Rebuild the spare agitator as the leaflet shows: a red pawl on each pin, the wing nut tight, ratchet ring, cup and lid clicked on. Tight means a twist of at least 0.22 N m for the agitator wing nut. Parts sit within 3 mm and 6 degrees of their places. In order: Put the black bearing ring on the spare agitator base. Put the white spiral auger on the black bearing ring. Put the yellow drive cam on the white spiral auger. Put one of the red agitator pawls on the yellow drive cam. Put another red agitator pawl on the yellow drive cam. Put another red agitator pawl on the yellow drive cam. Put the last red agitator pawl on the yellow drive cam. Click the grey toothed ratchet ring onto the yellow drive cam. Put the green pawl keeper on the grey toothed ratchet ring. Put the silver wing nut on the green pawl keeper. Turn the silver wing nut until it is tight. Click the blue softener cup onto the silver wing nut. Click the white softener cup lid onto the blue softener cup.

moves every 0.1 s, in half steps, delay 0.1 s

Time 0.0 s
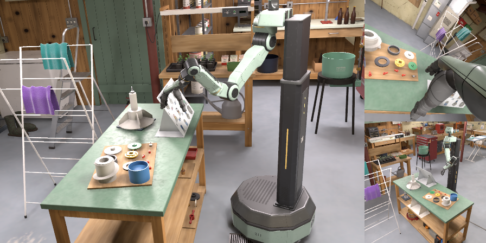C523 R475676714500600500414500551115t519487648i527625649m505626650r484626645e554670749

hold
Rm500498500
R499500502i497500500m500477498r500488501
Ri495500500m501448482r500451492
Ri493500499m502436455r502430465
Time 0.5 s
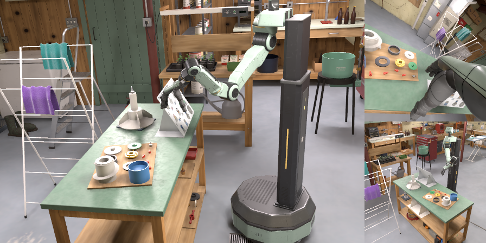C523 R475676714500600500414500551106t519487648i525625649m505599646r484607646e554670749

Rm502454450r503440438
Rm502480464r504472445
Rm501495486
Rm500498492r500500491
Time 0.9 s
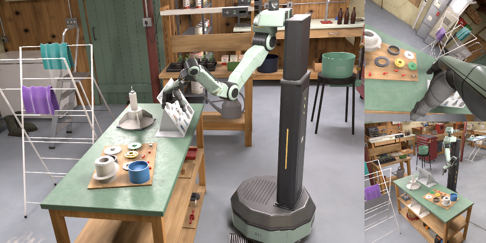C523 R474676715500600500414500551081t520487647i520621650m508553595r487548582e554670749

R501500498m500500494
Rm500500496 B500500501
B500500504
B500500508
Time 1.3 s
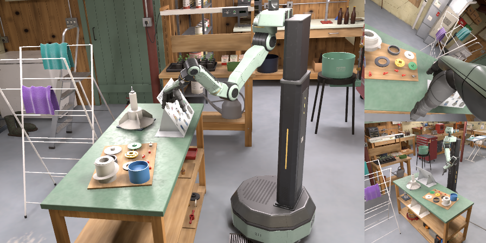C523 R475676714500600500414500551081t520487647i520621650m508553590r487548580e554670749

B500500512
B500500516
B500500520
B501500523
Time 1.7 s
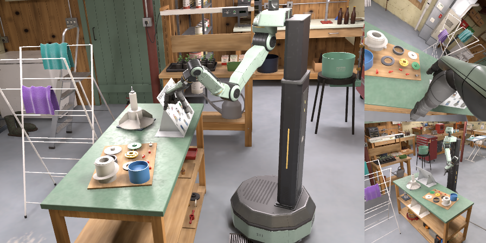C523 R479676706500600500411500546081t520487647i520621650m508553590r487548580e557670745

B501500525
R500500500 B500500529
B500501535
B499501539
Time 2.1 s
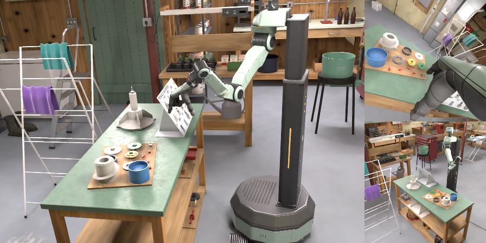C523 R487676693500600500408500538081t520487647i520621650m508553590r487548580e561670739

B499501541
B499501544
R501500498 B499501548
B499501550
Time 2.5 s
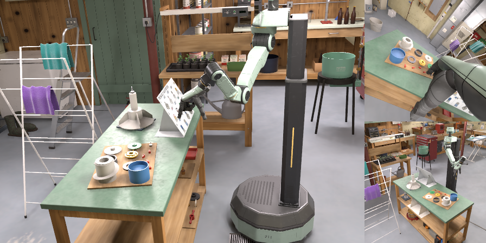C523 R503676674500600500403500526081t520487647i520621650m508553590r487548580e570670730

B500501552
B500501555
B500501557
B499501560
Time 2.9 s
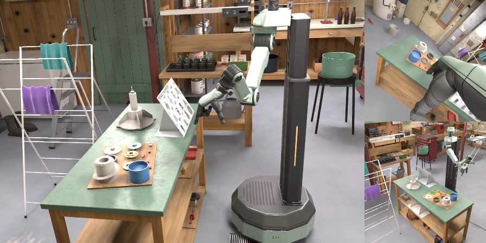C523 R526675655500600500400500510081t520487647i520621650m508553590r487548580e581670720

R492506501 B499501564
B500501564
B501501564
B500501565
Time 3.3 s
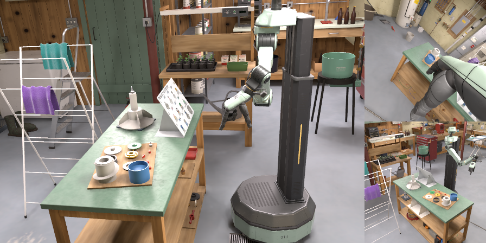C523 R555676636500600500401500490081t520487647i520621650m508553590r487548580e596669711

B499501567
B499501569
B500501570
B500501570
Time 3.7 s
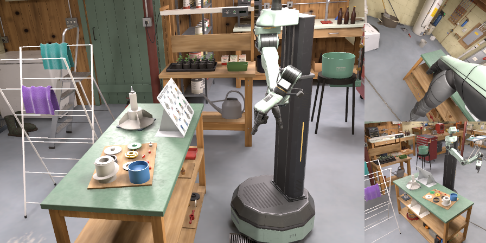C523 R591675623500600500405500469081t520487647i520621650m508553590r487548580e615669706

B499500570
B499501571
B499501572
R503500500 B500500571
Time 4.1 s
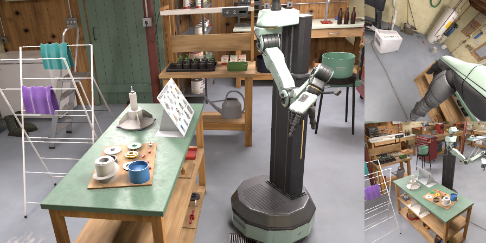C523 R628676617500600501414500449081t520487647i520621650m508553590r487548580e636670704

B500500570
B499501571
B498501570
B499501569
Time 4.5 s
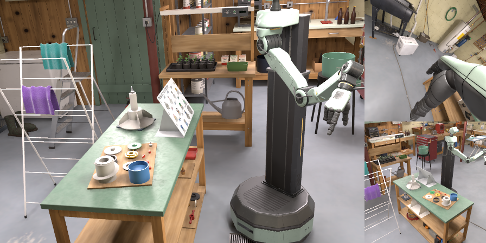C523 R669675622500600500427500432081t520487647i520621650m508553590r487548580e657670707

B500501567
B500501566
B499501564
B499501562
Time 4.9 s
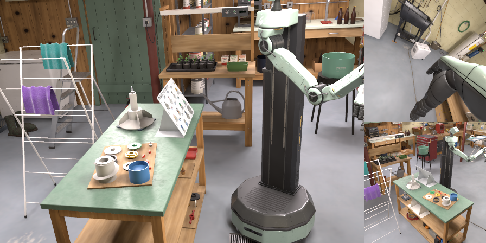C523 R703676632500600500442500418081t520487647i520621650m508553590r487548580e674670714

B499501561
B500501561
B500501556
R471490507 B500501552
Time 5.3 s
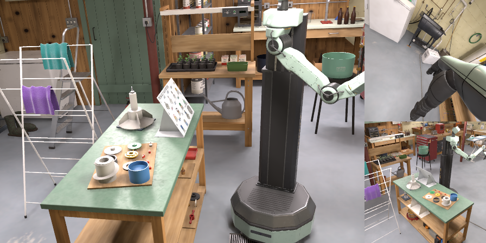C523 R734677646499600501458500409081t520487647i520621650m508553590r487548580e688671723

B499501550
B498501548
B498501546
B499501543
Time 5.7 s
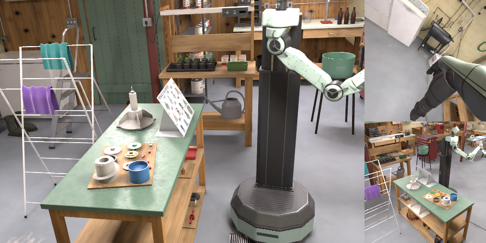C523 R753675664500600500472500404081t520487647i520621650m508553590r487548580e698672732

B499501539
B499501535
B499501533
B499501530
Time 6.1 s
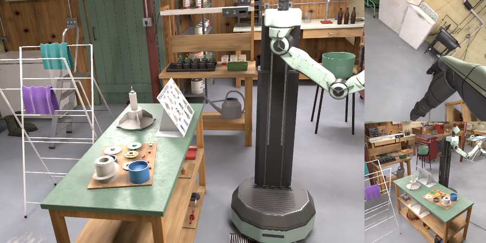C523 R767675678500600500483500401081t520487647i520621650m508553590r487548580e704672739

R498504496 B500501525
B500501521
R494500498 B500501517
R493498499 B499501514
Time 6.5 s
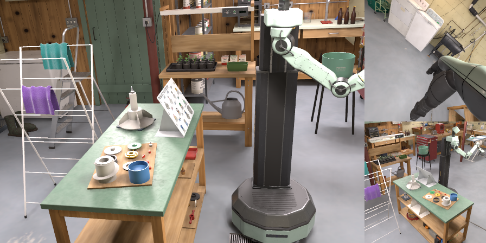C523 R775676687500600500490500401081t520487647i520621650m508553590r487548580e708672744

B499501511
B500501507
hold
B501501497
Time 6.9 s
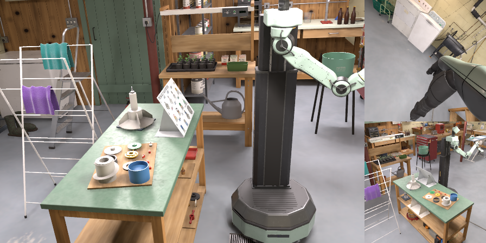C523 R778676690500600500492500400081t520487647i520621650m508553590r487548580e709672746

B504501492
B507501485
B510501476
R494502495 B513501469
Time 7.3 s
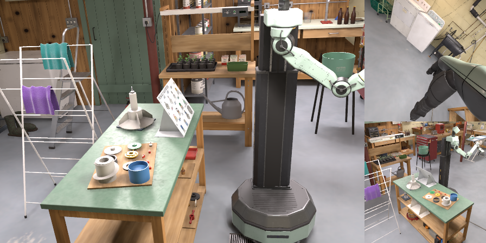C523 R774676683500600500489500401081t520487647i520621650m508553590r487548580e707672741

B516500463
R494500498 B519500457
B522500452
B524499445
